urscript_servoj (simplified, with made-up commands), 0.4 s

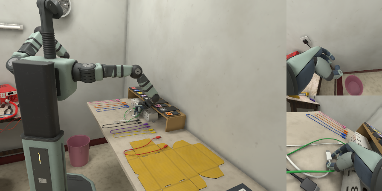R joints 102 62 -27 67 -69 -33 -49, 318 -483 13, -16 34 -92, 88 48 2, 11, tips 13 22 104, 13 55 105, 5 36 62, -8 34 56. L joints 135 -3 25 104 40 8 71, 590 141 204, 41 -29 -86, -57 -82 0, 11, tips 15 -23 90, 14 -56 91, 6 -36 62, -8 -34 55. Torso joints 745. Base. Camera -1002 -581 647, 94 4 -33, 7 -99 8
right: servoj([1.7755, 1.0775, -0.4671, 1.1707, -1.2072, -0.5760, -0.8621])
right: rq_move(220)
right: set_thumb([0.013, 0.022, 0.104])
right: set_index([0.013, 0.055, 0.105])
right: set_middle([0.005, 0.036, 0.062])
right: set_ring([-0.008, 0.034, 0.056])
left: servoj([2.3606, -0.0600, 0.4321, 1.8078, 0.7051, 0.1481, 1.2350])
left: rq_move(221)
left: set_thumb([0.015, -0.023, 0.090])
left: set_index([0.014, -0.056, 0.091])
left: set_middle([0.006, -0.036, 0.062])
left: set_ring([-0.008, -0.034, 0.055])
set_torso([0.745])
set_base([0.000, 0.000, 0.0000])

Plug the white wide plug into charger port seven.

right: servoj([1.6645, 1.1278, -0.2445, 1.0245, -1.1727, -0.7392, -0.7421])
right: rq_move(242)
right: set_thumb([0.013, 0.029, 0.104])
right: set_index([0.013, 0.052, 0.106])
right: set_middle([0.006, 0.036, 0.062])
right: set_ring([-0.009, 0.034, 0.055])
left: servoj([2.3588, -0.0637, 0.4340, 1.8049, 0.7072, 0.1460, 1.2365])
left: rq_move(220)
left: set_thumb([0.015, -0.022, 0.090])
left: set_index([0.015, -0.056, 0.091])
left: set_ring([-0.008, -0.033, 0.055])
set_base([0.000, 0.000, -0.0002])
